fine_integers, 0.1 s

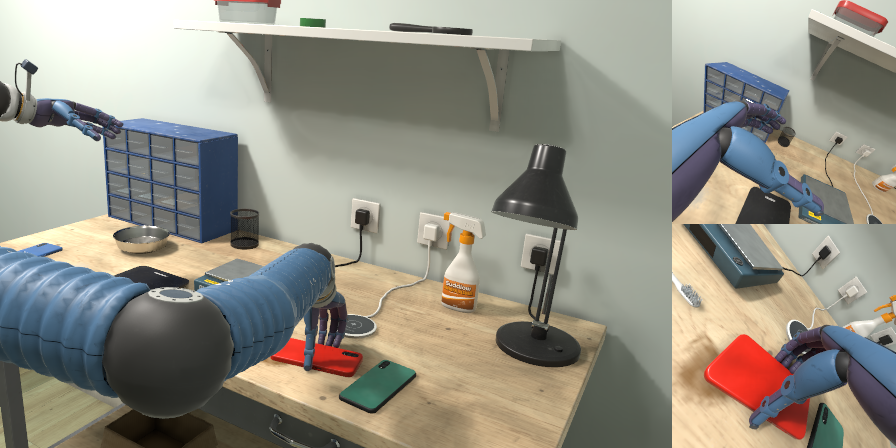R 636 -593 15, 3 0 -100, 98 20 3, 76, tips 14 -17 141, 23 74 142, 6 75 142, -10 72 137. L 618 -34 371, 50 -76 -42, -84 -55 -1, 116, tips 15 27 139, 23 -111 142, 6 -111 142, -11 -111 137. Camera -271 -1146 611, 82 48 -30, 52 -85 5
63592,-59265,1491,19805,24142,316,7620,1390,-1666,14149,2290,7418,14221,600,7490,14230,-1041,7243,13678,61824,-3418,37065,20092,-10901,12928,11620,1508,2677,13883,2305,-11085,14218,602,-11080,14210,-1054,-11149,13747

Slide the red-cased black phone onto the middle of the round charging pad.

64063,-59364,1293,20991,23048,433,6120,1916,1648,14843,2139,5898,13812,545,6525,13922,-1012,6869,13659,61846,-3431,37020,20099,-10901,12918,11620,1505,2676,13883,2306,-11085,14218,602,-11079,14211,-1056,-11149,13747
